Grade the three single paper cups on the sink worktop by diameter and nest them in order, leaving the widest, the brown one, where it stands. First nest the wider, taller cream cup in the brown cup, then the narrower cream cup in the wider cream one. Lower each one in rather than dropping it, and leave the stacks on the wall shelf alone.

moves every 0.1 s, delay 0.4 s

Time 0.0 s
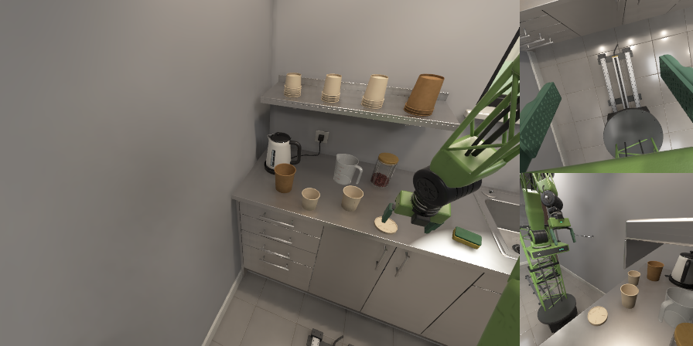C537 R607638369516593533592498461104e575478297

hold
B500500506
B500500520
B500500538
B500500552
B500500558
B500500557
B500500549
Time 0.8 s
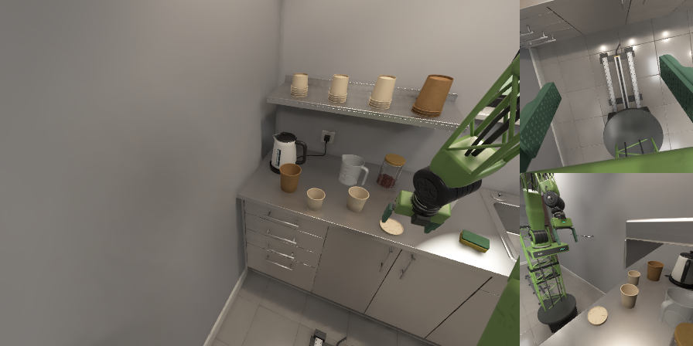C537 R606638369516593533592498461104e576478297

B500500535
B500500517
hold
hold
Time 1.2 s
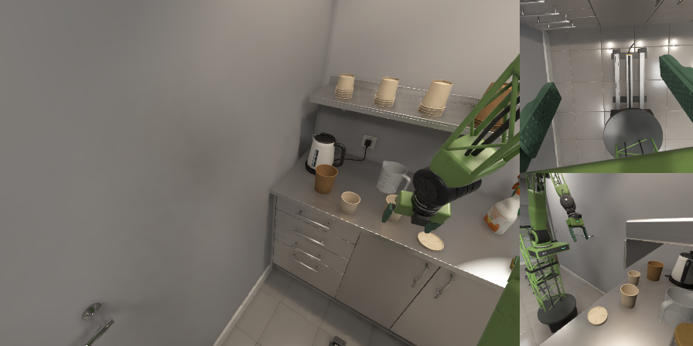C537 R607638369516593532592498461104e577478296

hold
hold
R507503508500502500460
R515507516501504500460
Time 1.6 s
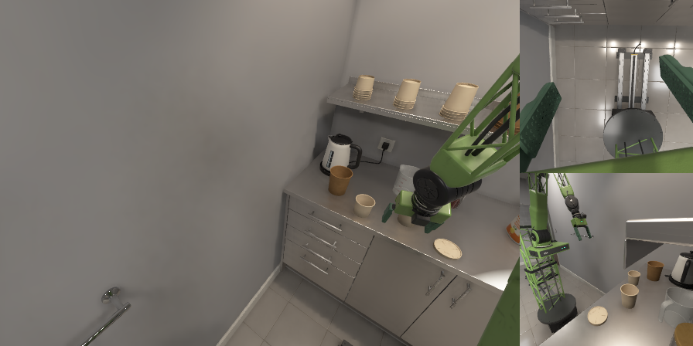C537 R607638369516593532592498461104e575478297

R521510523501505499460
R527511528501505498460
R531513532502506498472
R533514535503508498500
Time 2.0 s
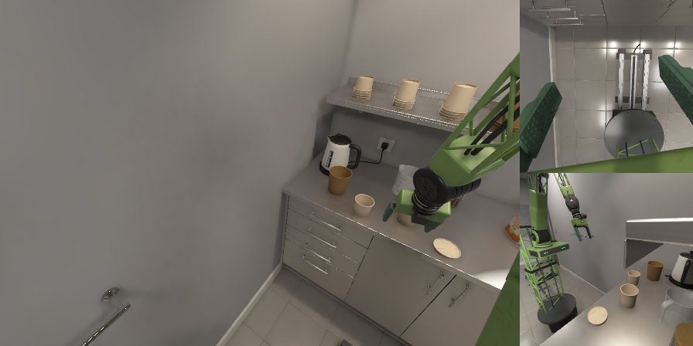C537 R609639372517593532591498459098e576479299

R534514536503508498500
R534513537503508498500
R535513537503509498500
R535513537502509498500
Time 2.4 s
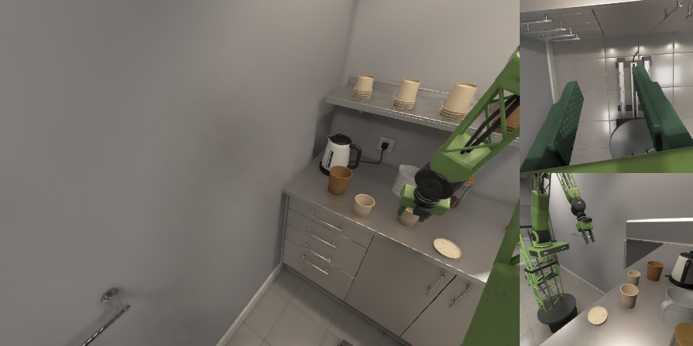C537 R621645384520593532587498451050e583485310

R535514537502509498500
R535515537503510499500
R535515537503509499500
R534516536502509498500
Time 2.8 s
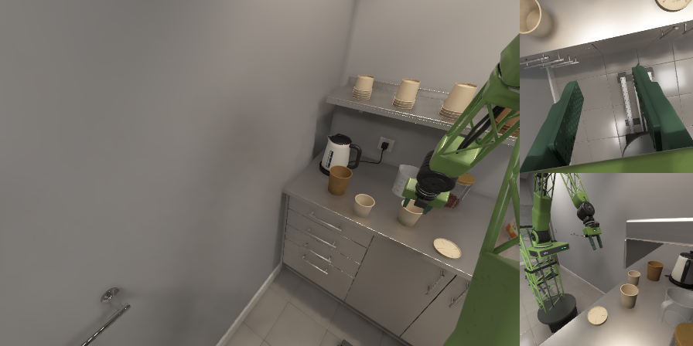C537 R636652399527591532580497440050e592494324

R534518536502509498500
R533519536502508498500
R532521534502508498500
R531524534503508499500
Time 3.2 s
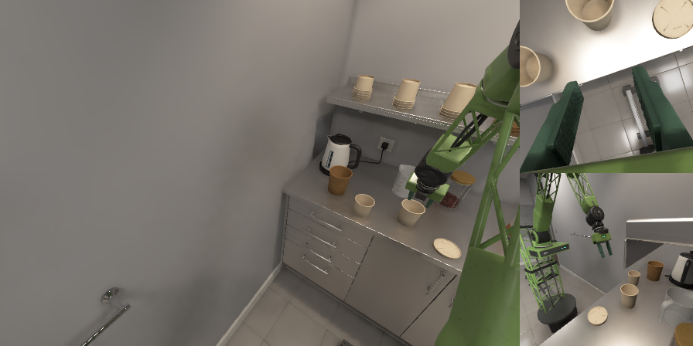C537 R652659415533589531571498429050e601506336

R529527532502507499500
R526529527502506498500
R519529521502505498500
R511525513
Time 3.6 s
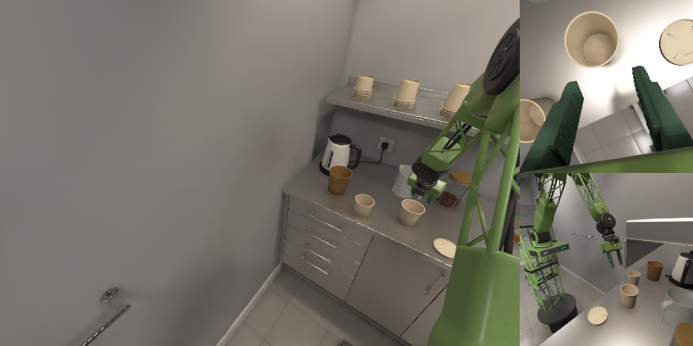C537 R666669430538588528561499421050e609519349

R506518506
R502508502
hold
hold
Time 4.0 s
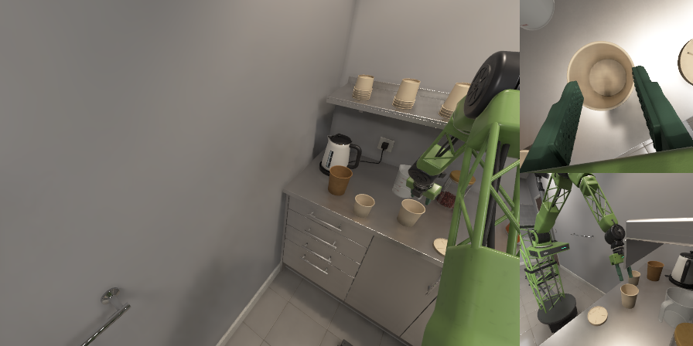C537 R676682440542587527554500416050e616534360

hold
R500510506
R500520512
R500526510
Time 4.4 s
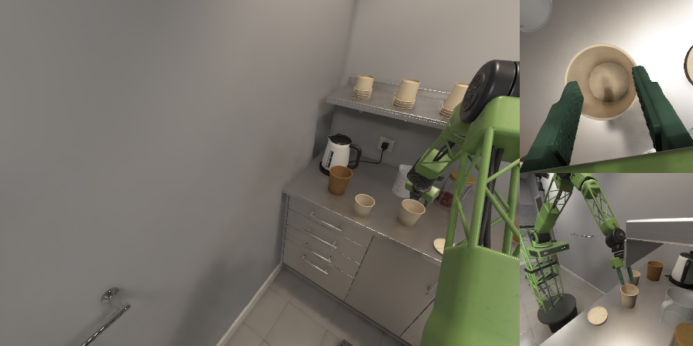C537 R677685441542587527554500416050e618539362

R500523503
R500517499
R500512500
R500506500
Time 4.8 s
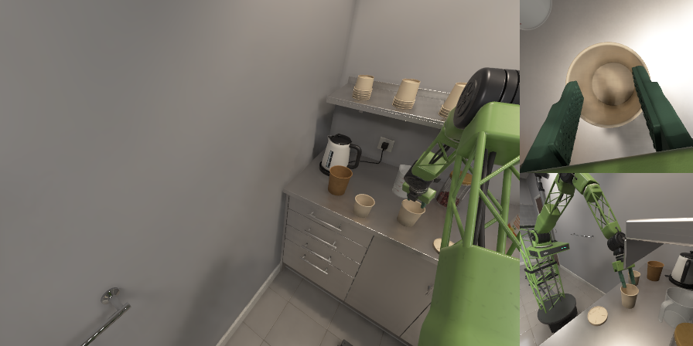C537 R677691444542587527554500416050e618543365

R500502500
hold
hold
R500500500500501500516
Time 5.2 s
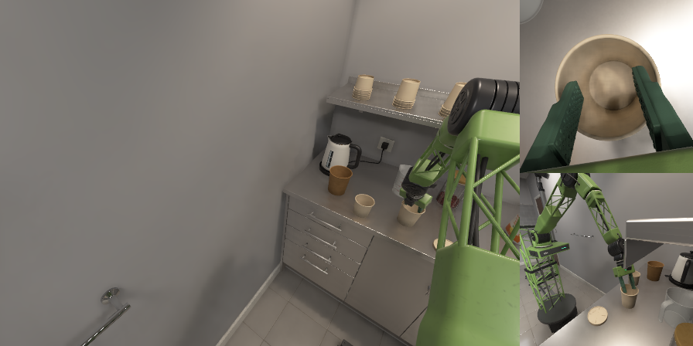C537 R677698444542587527554500416050e620548368

hold
hold
hold
hold
hold
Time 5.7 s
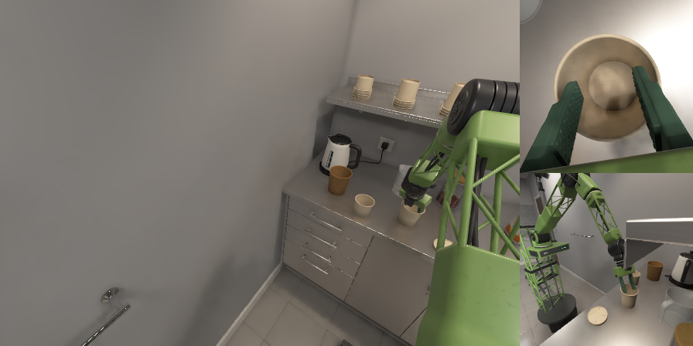C537 R678698445542587527553500415050e620549369

hold
hold
R500492500
R500477500
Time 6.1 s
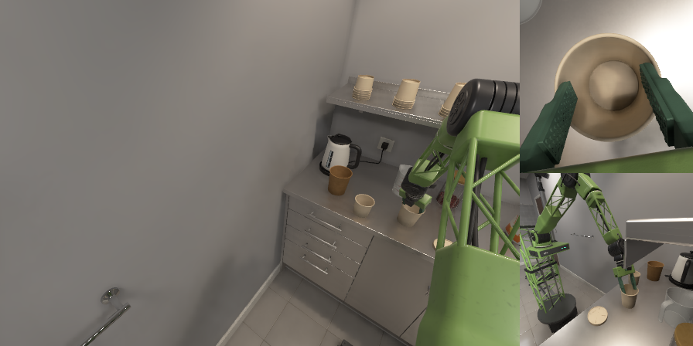C537 R678698445542587527553500415065e620549369

R499462500500499500500
R497452502
R493449506500498500500
R488449510500497500500
R481453517500496500500
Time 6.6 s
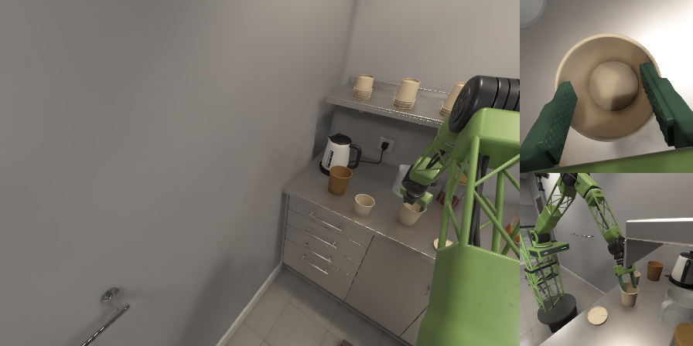C537 R677694445542587527553500415065e619546367

R473460524500495500500
R467471529500495500500
R462479532500494500500
R460488534500494500500
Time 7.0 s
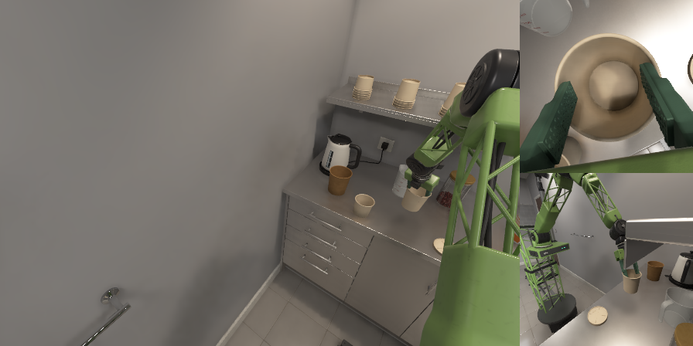C537 R674672447542586528556500417065e613532359

R459495536500494500500
R458499537500494500500
R458500536500494500500
R458499535500494500500
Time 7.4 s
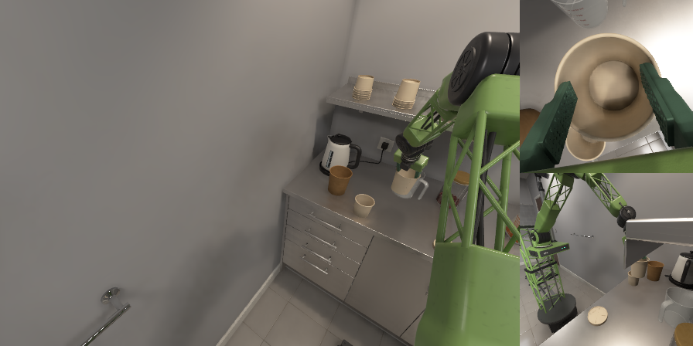C537 R660658460539587531563500422065e602527359

R458500536500494500500
R458501536500494500500
R458500536501494501500
R459502534501495501500
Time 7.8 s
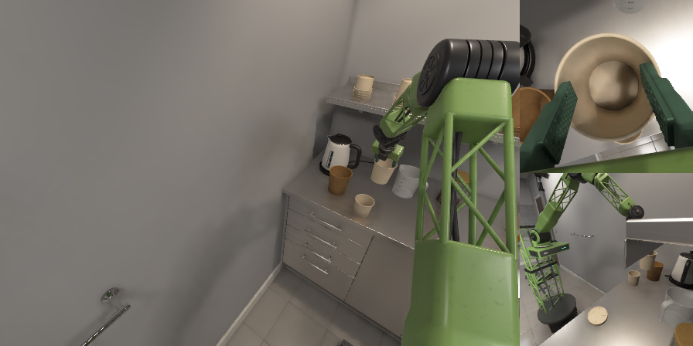C537 R642656476536587534569500428065e592531367

R461504533501496500500
R468508527500497500500
R479513518500498500500
R490512509
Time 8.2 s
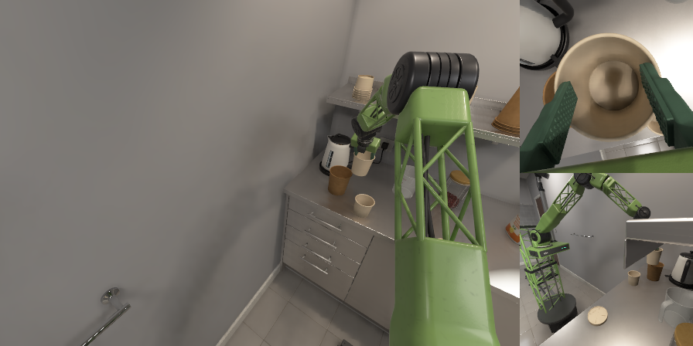C537 R624656492533587537576500435065e582537375

R496506504
hold
hold
hold
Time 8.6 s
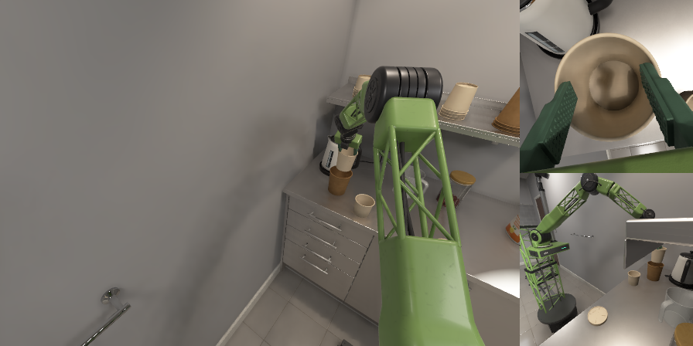C537 R610660504531587539578500438065e575546382

hold
hold
R500515498
R500531497
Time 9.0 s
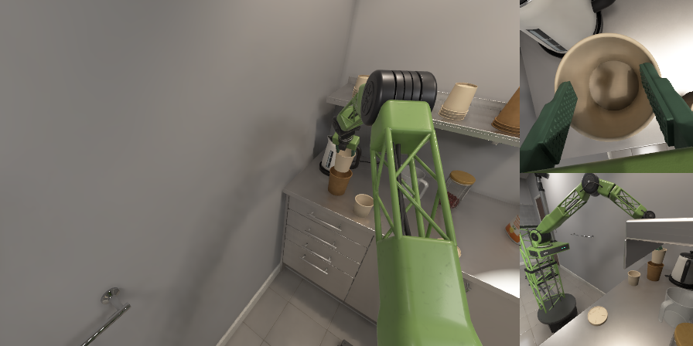C537 R609661505531587539579500438065e574547382

R500541499
R500543499
R499541499
R499538500
R500531500
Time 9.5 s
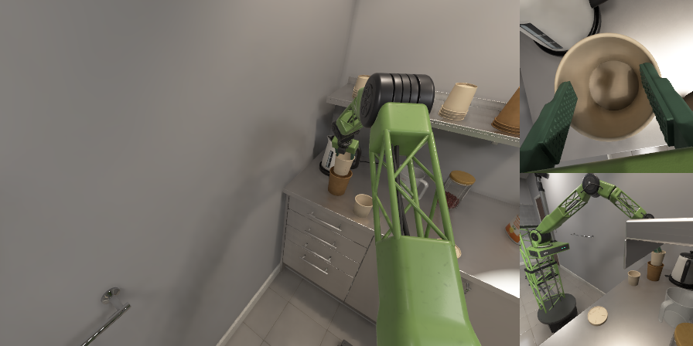C537 R609668504531587539579500438065e574550384

R500525500
R500518500
R500513500
R500507500
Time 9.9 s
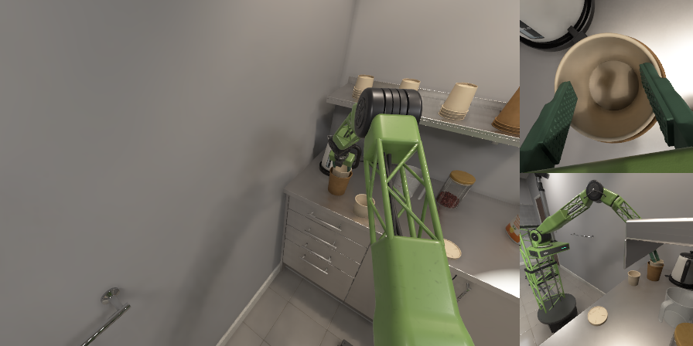C537 R609686504531587539579500438065e575560390

hold
hold
hold
R500500500500500500490
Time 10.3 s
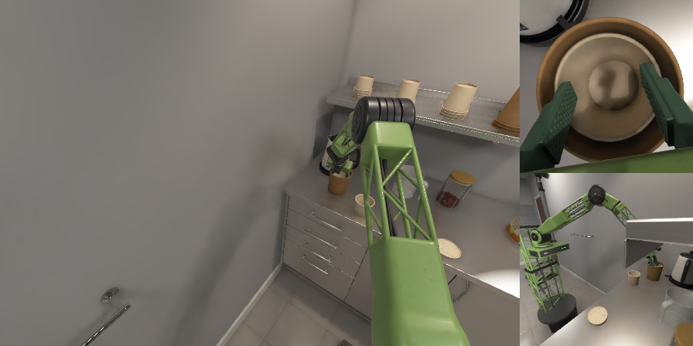C537 R609695504531587539579500438065e576565392

R500500500500500500490
R500500500500500500490
R500500500500500500489
hold
hold
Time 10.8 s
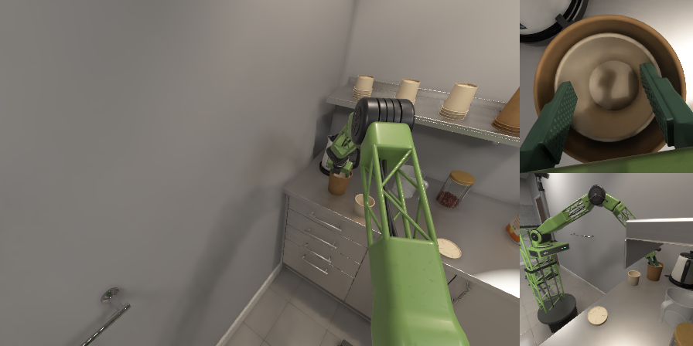C537 R609695504531587539579500438065e576566392

R500492500
R500479500
R502467496
R505461489501501499500
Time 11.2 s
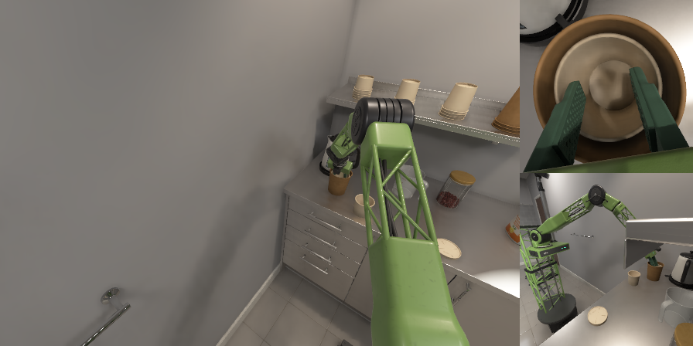C537 R609695504531587539579500438045e576566393

R510465479502501498500
R514478468503502498500
R518490464503502497500
R517497467503502497500
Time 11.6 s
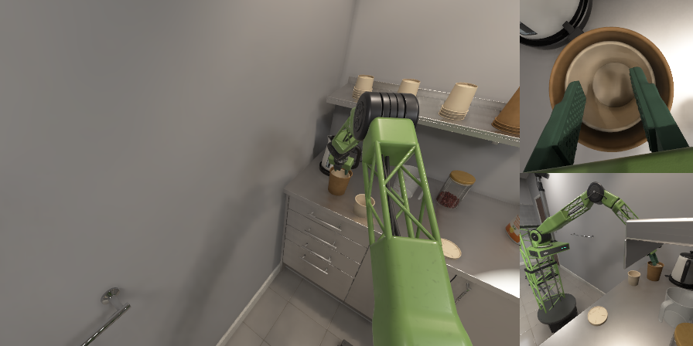C537 R609687504531587539579500438045e575560390

R514499471503503497500
R513500473503503497500
R513500473503502497500
R513502473503502497500
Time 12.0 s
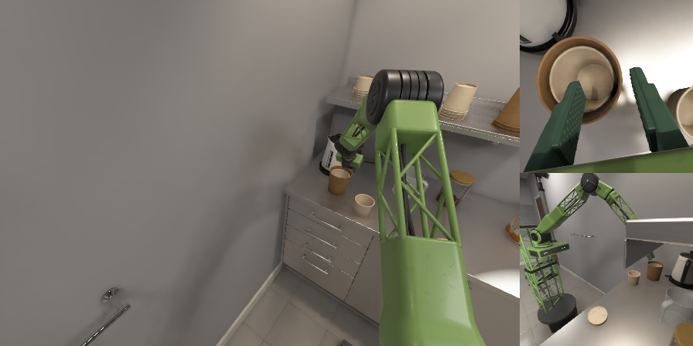C537 R615676491535584542577500436045e577545381

R513503474503502497500
R512505475503502497500
R512510474503502497500
R512516475503503497500
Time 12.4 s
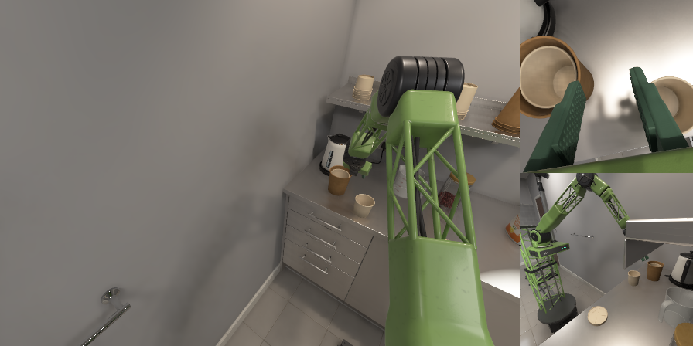C537 R621676478540580545575500434045e580538376

R509519482503502498500
R505519490503502498500
R502513496
hold
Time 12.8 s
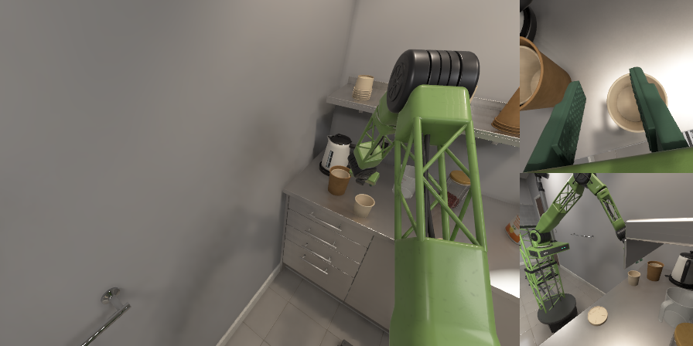C537 R626678467545575548573500432045e583536373

R501500499
hold
hold
hold
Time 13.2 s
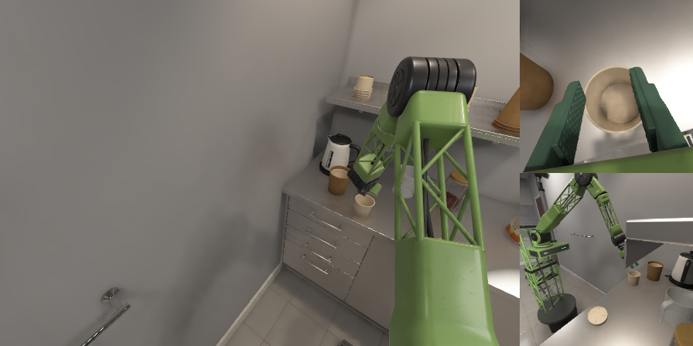C537 R628686461549572549571500430045e584539375

R500513500
R499526500
R500530501
R500524500
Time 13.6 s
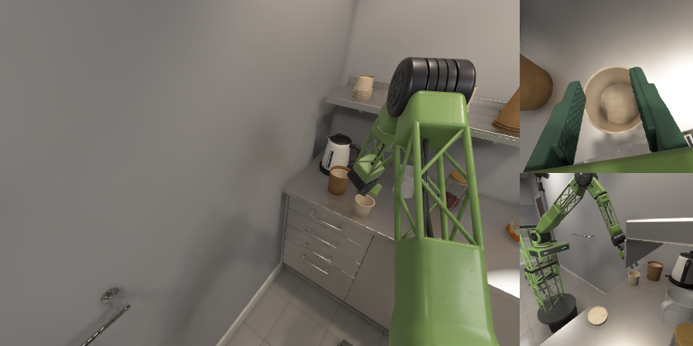C537 R629686461549572549571500429045e584539375

R500519500
R500513501
R500507500
hold
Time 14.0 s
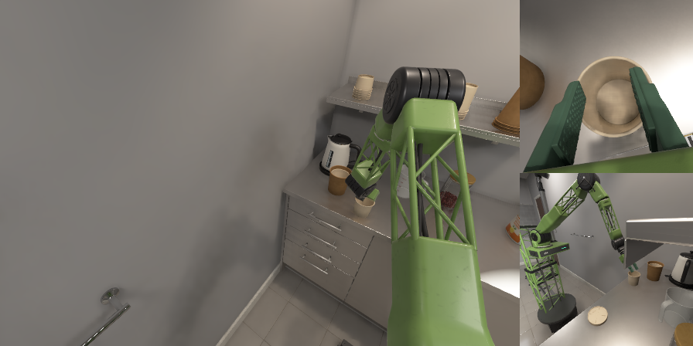C537 R629695461549572549571500429045e585546379

hold
hold
R500500500500500500515
hold
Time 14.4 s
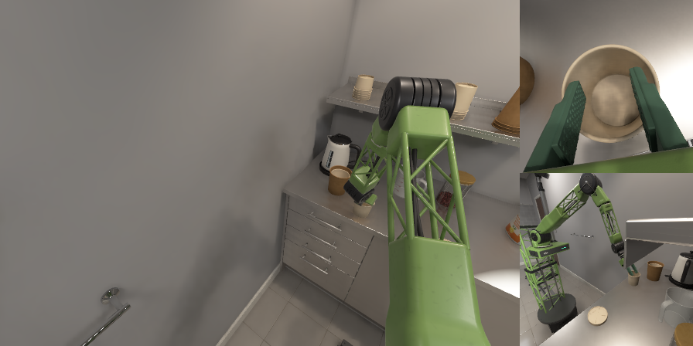C537 R629701461549572549571500429045e586551382

hold
hold
R500492500
R500478499
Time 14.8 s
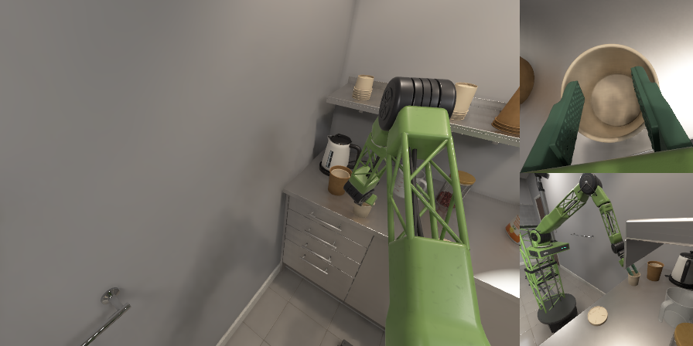C537 R629701461549572549571500429054e586551383

R500464500
R499455502500499500500
R497451505500498500500
R495449509500498500500
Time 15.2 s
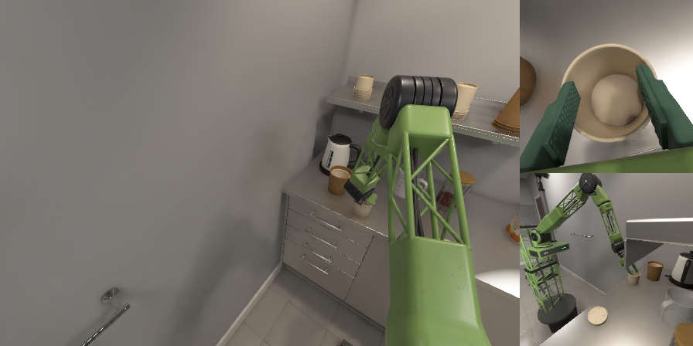C537 R628699461549572549571500429058e586550382

R492452517500498500500
R489458525500497500500
R485467534500497500500
R481478541500497500500
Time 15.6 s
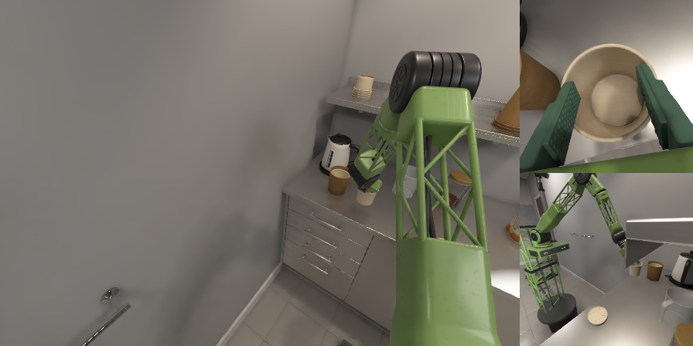C537 R628678463548572550572500431058e584536373

R479488546500497500500
R479495548500497500500
R480501547500497499500
R481505544501497499500
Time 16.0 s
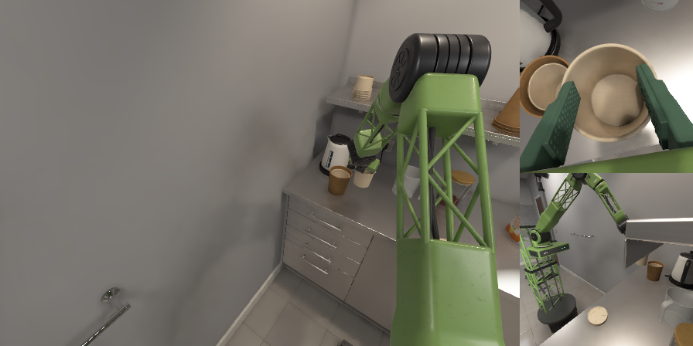C537 R622661476546572552575500434058e579528368

R484509535501498500500
R490512523
R495511513500499500500
hold
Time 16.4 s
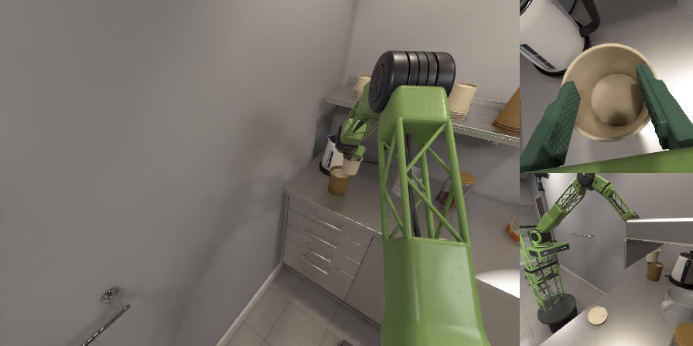C537 R614660496544572554578499437058e573536375

hold
hold
R500501500
hold
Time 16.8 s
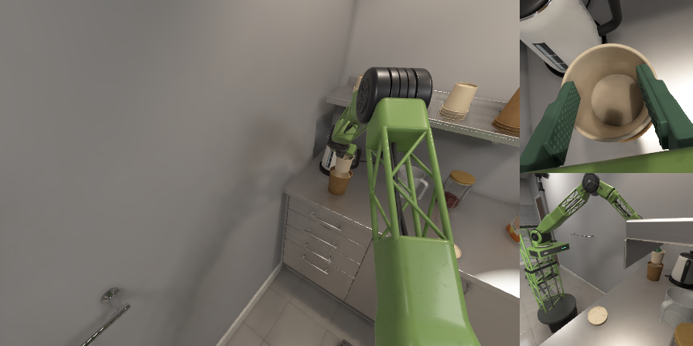C537 R610664505543572554579500438058e571545382

hold
R500513500
R500527500
R500537501
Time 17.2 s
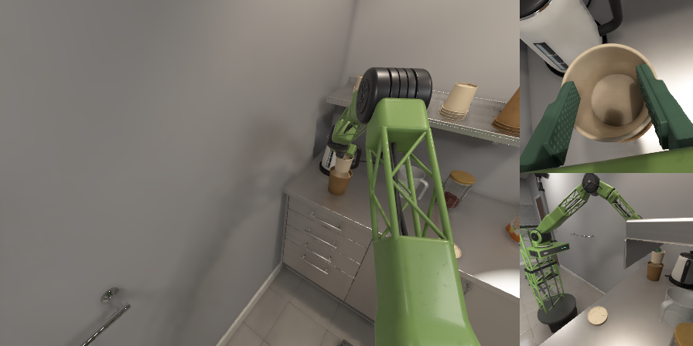C537 R610664505543572555579500439058e571545382

R500537500
R500535500
R500531500
R500526500
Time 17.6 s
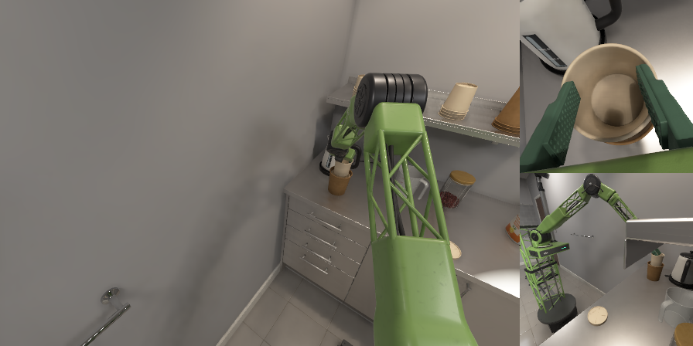C537 R610672505543572555579500439058e571549384

R500521500
R500515500
R500510500
R500506500
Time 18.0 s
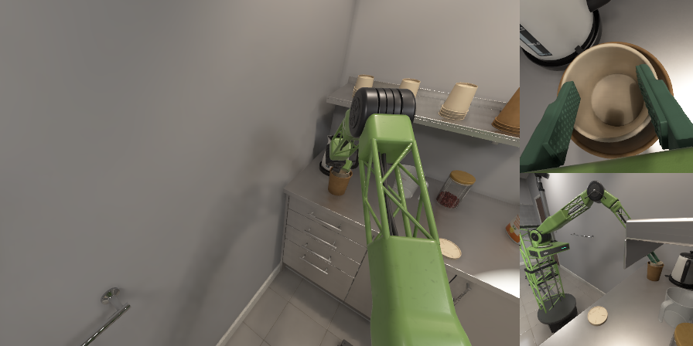C537 R610687505543572555579500439058e572558389

hold
hold
R500500500500500500490
R500500500500500500490
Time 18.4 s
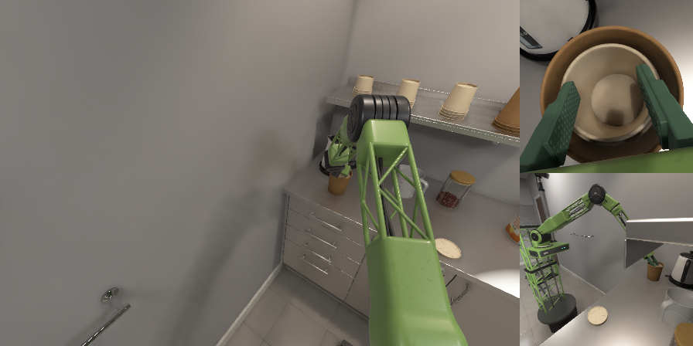C537 R610693505543572555579500439058e572563392

R500500500500500500488
hold
hold
hold
